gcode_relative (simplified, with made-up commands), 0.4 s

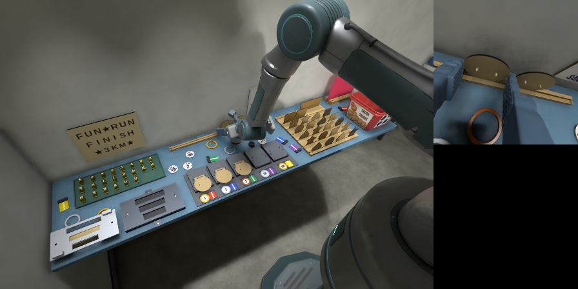R 710 -123 36, 69 -36 -63, -36 -92 13, 60. Base. Camera 195 440 733, 51 -46 -73, -67 -74 0

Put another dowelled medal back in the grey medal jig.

G91 G1 X0.7 Y-0.3 Z18.6 A0.0 B0.0 C0.0 S53.9
